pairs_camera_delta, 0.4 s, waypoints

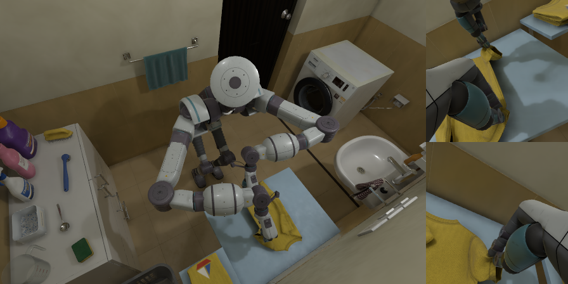R 262 467 1103, -2 62 79, 29 76 -58, 0, tips 15 50 152, 30 58 153, 8 56 79. L 182 300 1250, -21 63 75, -46 -74 50, 0, tips 21 -49 154, 24 -69 156, 9 -56 79. Base. Camera 2055, 6 -57 -82

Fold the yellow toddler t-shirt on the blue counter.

R: position x=+33 y=-23 z=-3 rotation rx=-4.5 ry=-8.3 rz=+5.4 thumb thumb_x=+8 thumb_y=+14 thumb_z=-4 index index_x=-1 index_y=-10 index_z=-5 middle middle_x=+0 middle_y=+0 middle_z=+0 | L: position x=+15 y=-10 z=+3 rotation rx=-4.6 ry=-8.0 rz=+4.9 grip=+1 thumb thumb_x=+2 thumb_y=-17 thumb_z=-5 index index_x=+3 index_y=+18 index_z=-6 middle middle_x=+0 middle_y=+0 middle_z=+0
